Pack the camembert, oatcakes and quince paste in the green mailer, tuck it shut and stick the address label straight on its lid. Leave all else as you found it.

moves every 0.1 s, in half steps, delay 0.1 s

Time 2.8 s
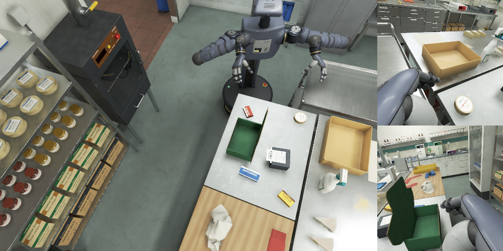C564 R561793475543565437430480431096t515488623i521606624m504606625r487607622l472604602e487806530 L670815483455568442419497558096t515512623i521394624m504394625r487393622l472396602e738816553

hold
R500496500 L500496500
R500484500e500484500 L500484500e500484500
R500468500e500468500 L500468500e500468500
R500456502e500458500 L500456502e500458500
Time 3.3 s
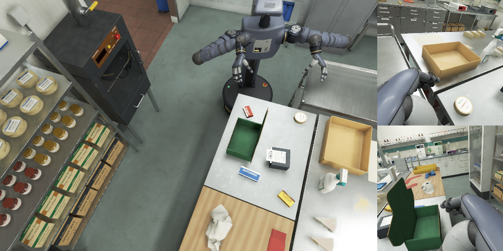C564 R561790475543565437430480431096t515488623i521606624m504606625r487607622l472604602e487802530 L670811483455568442419497558096t515512623i521394624m504394625r487393622l472396602e738813553

R500450502e502456498 L500450502e498458496
R500452500e502456498 L498452500e498458494
R500454500e500456500 L500456498e500456498
R500462500e500460500 L500462500e500458502
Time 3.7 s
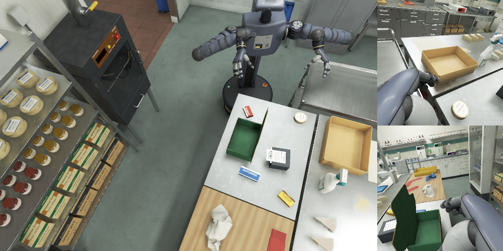C564 R561779475543565438430480431096t515488623i521606624m504606625r487607622l472604602e488792529 L670801483455568442419497559096t515512623i521394624m504394625r487393622l472396602e738804552

R500460500e500460500 L500460502e500460502
R500462500e500462500 L500460502e500462500
R500462500e500462500 L500462500e500462500
R500464500e498462500 L500464500e500462500
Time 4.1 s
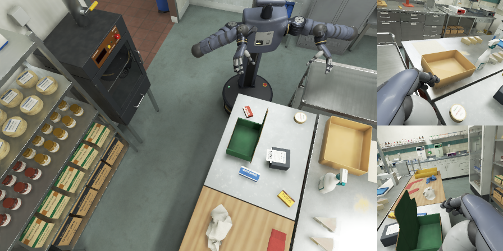C564 R561771475543565437430480431096t515488623i521606624m504606625r487607622l472604602e488784529 L670792483455568442419497558096t515512623i521394624m504394625r487393622l472396602e738795552

R500464500e498460502 L500464500e502460504
R498470500e496466502 L500470500e502462506
R498484502e498480502 L500484500e502476504
hold
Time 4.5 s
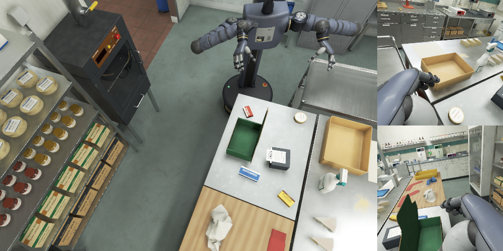C564 R561765475543565437430480431096t515488623i521606624m504606625r487607622l472604602e487777530 L670786483455568442419497558096t515512623i521394624m504394625r487393622l472396602e738788553

L500500500
hold
hold
R506502492 L485492489500502498500r500501500
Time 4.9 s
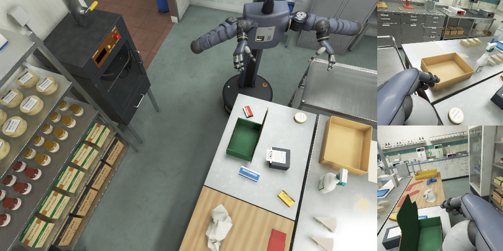C564 R561765475543565437430480431096t515488623i521606624m504606625r487607622l472604602e487777530 L670787483455568442419497558096t515512623i521394624m504394625r487393622l472396602e738788553

R509506481500502500500r500498500l500499501 L471486474500504496500r500502500l500501501
R516516461502506502500t500507502i500496501m500498500 L451482455500506492500t500493502i500504501m500502500
R521522447504508502500t500503501i500497501m500497500r500497500l500498501 L439478443499508488500t500497501i500503501m500503500r500502500l500502501
R525524441504508502500t500510503i500495502m500496501 L433474438499510488500t500486503i500507502m500505500
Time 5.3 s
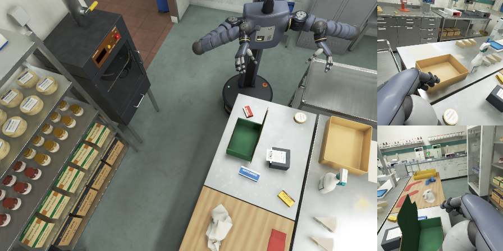C564 R564768468540566437428481433096t515492624i521603625m504605625r488604622l472603603e492778525 L660783475457570444422501562096t515508624i521397625m504395625r488395622l472397603e730787537

R527524442502508502500t500501500i500499500m500497500r500498500l500499501 L431472438499510488500t500499500i500501500m500503500r500503500l500501501
R527522444502508502500t500504501i500497501m500499500l500499501e534502470 L431470442497508488500t500501500r500502500l500501501
R523520449502508500500t500497499i500501499m500498499r500498500l501500500e535500474 L435472445497508490500t500504499r500502500l500501500
R518514461502506500500t500504501i500502500m500499500l500499501e527500481 L447478455498508492500t500502499i500499500m500501500l500501501
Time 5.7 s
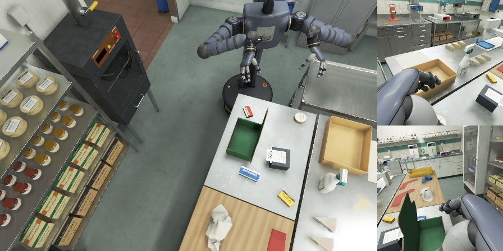C564 R569773456536568436424481437090t515495625i521598626m504602625r488602622l472602604e499779518 L646777462459574446426508567093t515507625i521399625m504398625r488398622l472399604e716782521

R513512475t500513502i500497501m500497501 L464484468498506494500i500501500
R507504488t500501500i500504499m500499500 L481490485t500501500i500501500l500501501
Rt500494499i500502499m500500499 Ll500501500
Rm500501500 L500500502500500500500
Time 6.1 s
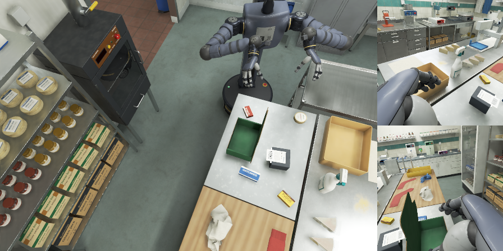C564 R571775452535569436424482438087t515498626i521600626m504600625r488601622l472600605e502779516 L640775458460574447429511569093t515508624i521400625m504399625r488398622l472400605e711780517

R498500502500502500500m500501500 L502500500
R498500500
hold
hold
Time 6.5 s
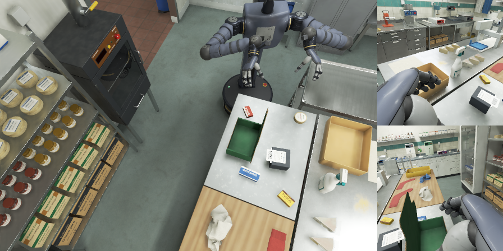C564 R571775452535569436423482439093t515493625i521601625m504601625r488601622l472600605e502779516 L641775458460574447429511569093t515507625i521399625m504399625r488398622l473403606e711780517

hold
R500498502
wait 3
B500500498
B500500493
B500500486
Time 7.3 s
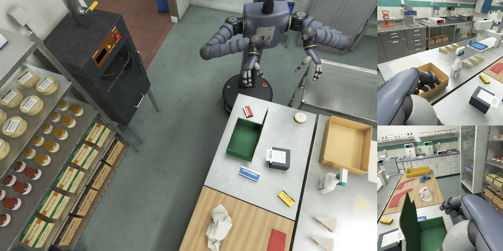C564 R570775452534569436423482439093t515493625i521601625m504601625r488601622l472600605e501779517 L640775457459574447429511570093t515507625i521399625m504399625r488398622l473403606e710780517

B500500478
B500500470
R496498502 L496500500 B500500463
B500500456
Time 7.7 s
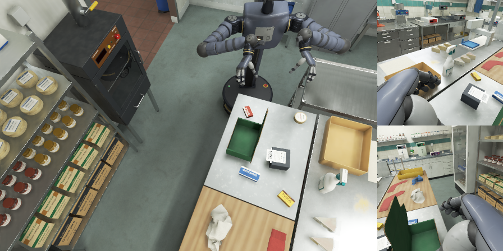C564 R557774456529569433418482446093t515493625i521601625m504601625r488601622l472600605e495779526 L627775455455574451435511575093t515507625i521399625m504399625r488398622l473403606e703780508

B500500450
R498500500 B500500445
B500500439
L498498502 B500500434
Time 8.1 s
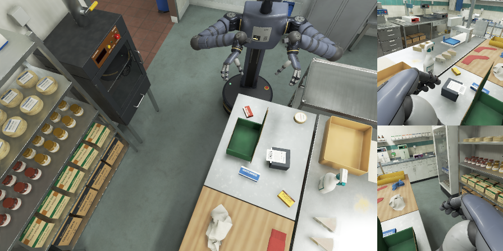C564 R534774466517569429410482460093t515493625i521601625m504601625r488601622l472600605e484779545 L603775453447574459448511585093t515507625i521399625m504399625r488398622l473403606e686780493

R498500502 B500500429
B500500426
L498500500 B500500422
B500500420
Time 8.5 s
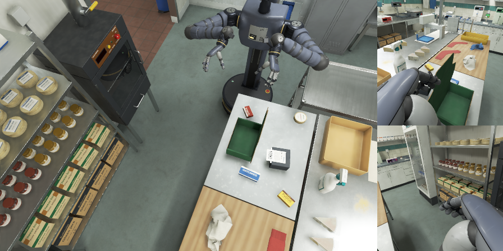C564 R506774485501569427404482481093t515493625i521601625m504601625r488601622l472600605e474779573 L570775457440574471468511594093t515507625i521399625m504399625r488398622l473403606e660780478

B500500417
R500500502 B500500416
B500500415
B500500416
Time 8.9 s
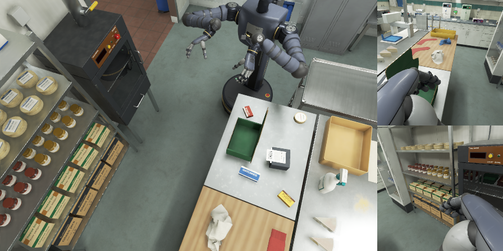C564 R480775513483569429402482505093t515493625i521601625m504601625r488601622l472600605e472779607 L535775470435575487493511599093t515507625i521399625m504399625r488398622l473402606e628780468

B500500416
B500500418
B500500420
B500500423
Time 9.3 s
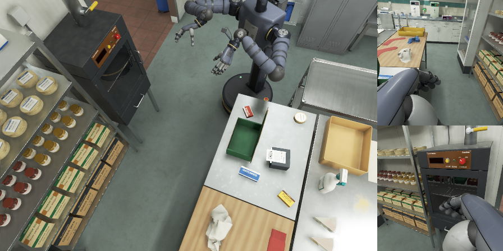C564 R462775547467569436406482529093t515493625i521601625m504601625r488601622l472600605e477779639 L506775491433575504517511598093t515507625i521399625m504399625r488398622l472402606e595780466

B500500426
B500500430
B500500434
B500500440
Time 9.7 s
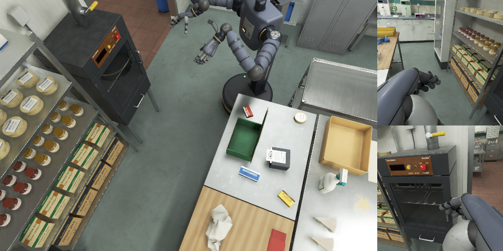C564 R454775578454569444415482549093t515493625i521601625m504601625r488601622l472600605e488779666 L485775515436575518538511592093t515507625i521399625m504399625r488398622l472402606e566780472

B500500446
B500500452
R502498496 L504500498 B500500458
B500500465
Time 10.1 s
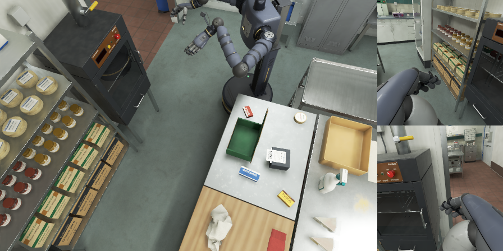C564 R453774601446569452423482561093t515493625i521601625m504601625r488601622l472600605e499779682 L473775534439575527551511585093t515507625i521399625m504399625r488398622l472402606e548780479

R500500498 B500500472
B500500480
R500500498 L500500498 B500500487
L502500496
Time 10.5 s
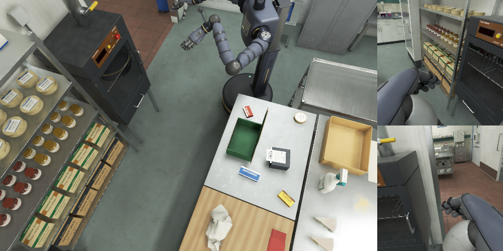C564 R453774611443569455427482566093t515493625i521601625m504601625r488601622l472600605e505779689 L469775543441574531557511582093t515507625i521399625m504399625r488398622l472402605e540780483

hold
hold
hold
R500500500
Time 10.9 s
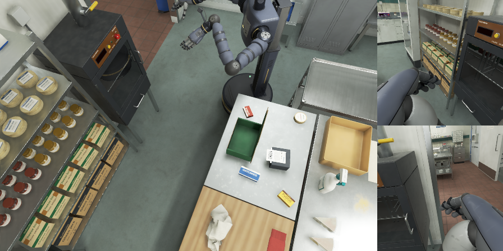C564 R453774610443569456427482566093t515493625i521601625m504601625r488601622l472600605e505779689 L470775542441574531557511582093t515507625i521399625m504399625r488398622l472401605e540780482

hold
hold
hold
B503500502
B507500505
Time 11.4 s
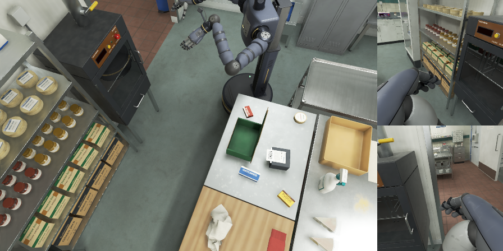C564 R453774610443569456427482566093t515493625i521601625m504601625r488601622l472600605e504779688 L470775542441574531557511582093t515507625i521399625m504399625r488398622l472401605e540780482

B513500510
B520500515
B526500519
B531501523
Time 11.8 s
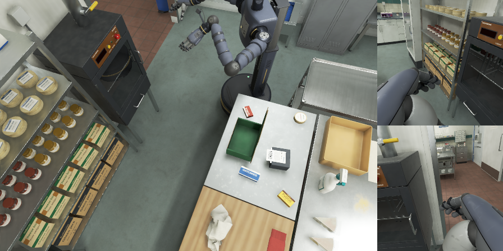C564 R446774605444569454425482563093t515493625i521601625m504601625r488601622l472600605e493779683 L465775537440574529554511583093t515507624i521399625m504399625r488398622l472401605e537780478

L498502498 B536501527
R500500496 B541501530
B546501533
B550502537
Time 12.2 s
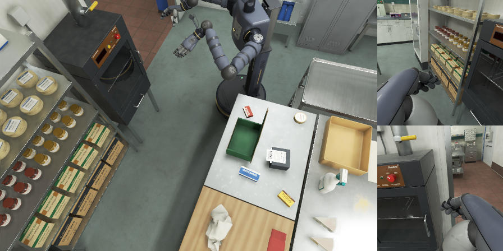C564 R431774588448569449420482557093t515493625i521601625m504601625r488601622l472600605e469779669 L455775522438574524547511588093t515507624i521399625m504399625r488398622l472401605e531781469

L498502496 B555502540
B559502542
B562503545
B565503548
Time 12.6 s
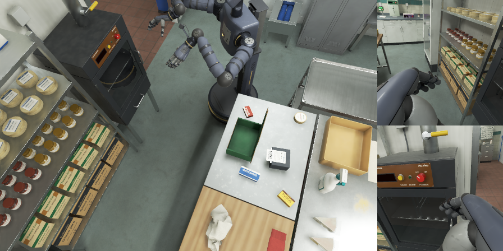C564 R410774561455569443414482547093t515493625i521601625m504601625r488601622l472600605e437779645 L442775499435574516536511593093t515507624i521399625m504399625r488398622l472401605e524781456

B568503549
B570503550
L500500498 B571504552
B573504553
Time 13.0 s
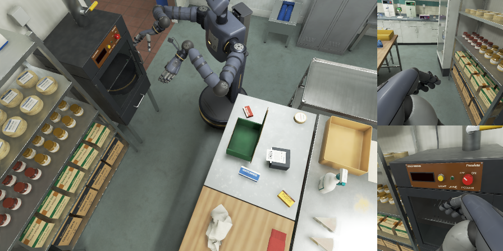C564 R389774525464569437407482533093t515493625i521601625m504601625r488601622l472600605e403779612 L431775469434574506521511597093t515507624i521399625m504399625r488398622l472401605e518781438

B574504553
B574504552
B574504553
B573504552
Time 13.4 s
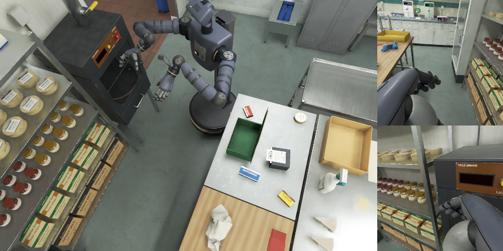C564 R373774484475569432403482517093t515493625i521601625m504601625r488601622l472600605e372779572 L423775435433574495505511599093t515507624i521399625m504399625r488398622l472401605e515781419

B572504551
B571504550
B569504549
B566503547
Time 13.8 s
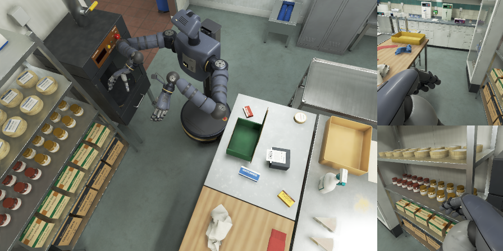C564 R365774441486569429402481502093t515493625i521601625m504601625r488601622l472600605e350779528 L423775401435574485489511599093t515507624i521399625m504399625r488398622l472401605e515781400

B563503544
B560503543
B556503541
B552502536
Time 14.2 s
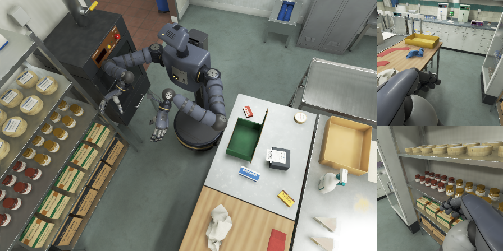C564 R362775403496569428402482488093t515493625i521601625m504601625r488601622l472600605e336779489 L424775371438575476476511596093t515507625i521399625m504399625r488398622l472401605e516781384

B548502533
B543502530
L498498504 B538502527
B532501522
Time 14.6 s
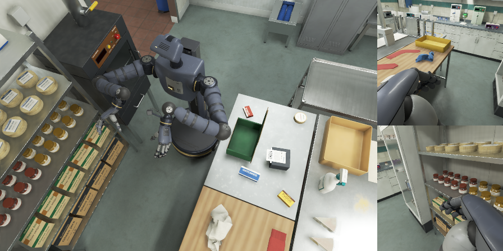C564 R363775375504569428404482478093t515493625i521601625m504601625r488601622l472600605e329779460 L429775350441575470466511593093t515507625i521399625m504399625r488398622l472401605e519781372

B527501517
R498498506 L500498504 B522501513
B516501509
B510501505
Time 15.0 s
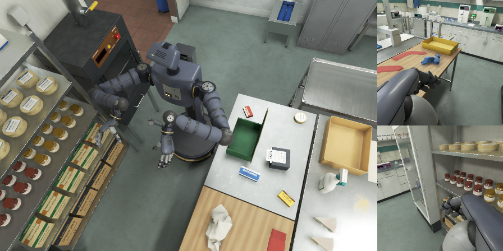C564 R366775360507569428406482473093t515493625i521601625m504601625r488601622l472600605e327779445 L433775338442574467461511591093t515507625i521399625m504399625r488398622l472401605e520780366

hold
hold
hold
hold
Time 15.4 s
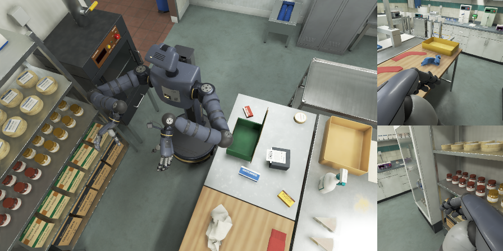C564 R365774359508569428406482473093t515493625i521601625m504601625r488601622l472600605e326779444 L432775337442574466461511591093t515507625i521399625m504399625r488398622l472401605e520780365

hold
hold
hold
hold
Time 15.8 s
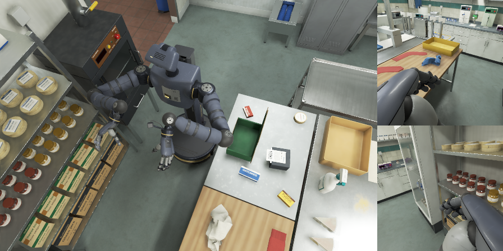C564 R366775358508569428406482472093t515493625i521601625m504601625r488601622l472600605e326779444 L433775337442574466460511591093t515507625i521399625m504399625r488398622l472401605e520780366

hold
hold
B500500500
B500500503
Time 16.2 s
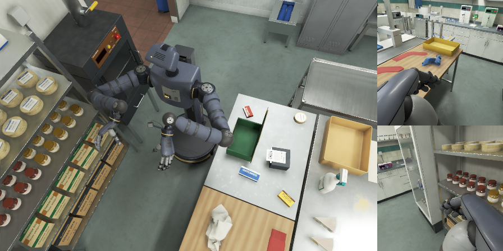C564 R366774358508569428406482472093t515493625i521601625m504601625r488601622l472600605e327779444 L433775337442574466460511591093t515507625i521399625m504399625r488398622l472401605e521780366

B500500510
B500500518
B500500526
R504500498 L504500500 B500500533
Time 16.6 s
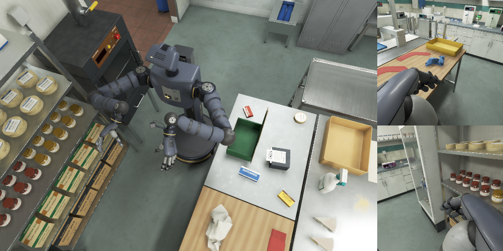C564 R372774354511569428407482468093t515493625i521601625m504601625r488601622l472600605e328779438 L439775336444574463456511589093t515507624i521399625m504399625r488398622l472401605e526780369

B500500540
B500500546
L502500500 B500500552
B499500558
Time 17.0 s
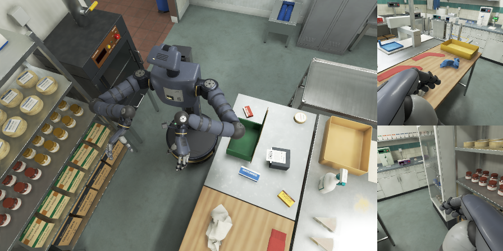C564 R390775344521569430412482456093t515493625i521601625m504601625r488601622l472600605e336779421 L460775336450574456444511582093t515507625i521399625m504399625r488398622l472401605e541781380

R504498500 B499500563
B500500569
L502498502 B500500573
L502500500 B499500576
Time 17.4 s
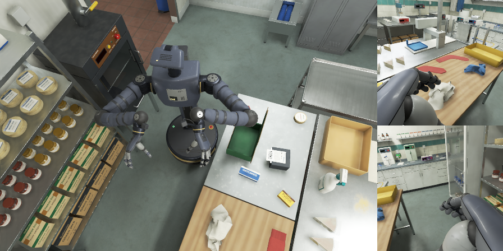C564 R420774334535569436423482439093t515493625i521601625m504601625r488601622l472600605e351779398 L490775340460574447429511569093t515507624i521399625m504399625r488398622l472401605e560781399

B499500579
B499500582
B499500583
L502500502 B499500584
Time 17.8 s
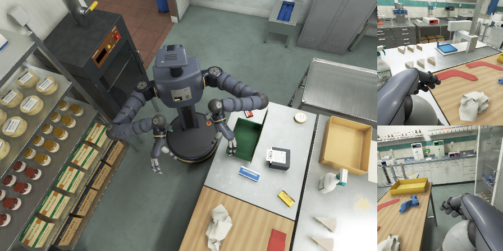C564 R456774330549569446440482422093t515493625i521601625m504601625r488601622l472600605e375779376 L523775353473574439414511550093t515507625i521399625m504399625r488398622l472401605e577781428

B500500585
R500500502 B500500584
B499500582
B499500580
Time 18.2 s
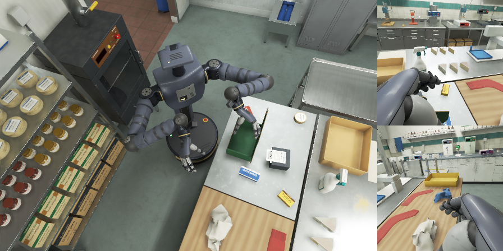C564 R495774336561569460461482410093t515493625i521601625m504601625r488601622l472600605e404779359 L554775374490574434404511527093t515507625i521399625m504399625r488398622l472401605e587781460

B499501579
B499501576
B499501571
B500501566
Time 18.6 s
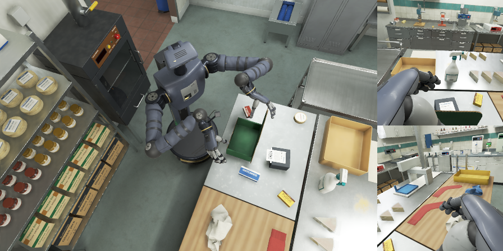C564 R527774349568569475483482403093t515493625i521601625m504601625r488601622l472600605e433779351 L576775400505574433401511505093t515507625i521399625m504399625r488398622l472401605e588781491

L498498498 B500501561
R498500498 B499501556
B499501550
B499501544
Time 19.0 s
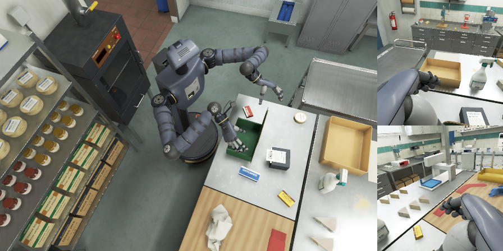C564 R549774363571569487500482402093t515493625i521601625m504601625r488601622l472600605e456779350 L588775422516574435401511488093t515507624i521399625m504399625r488398622l472401605e585781514

L498500500 B500501537
R498500498 L498500498 B500501529
B499501522
B499501514
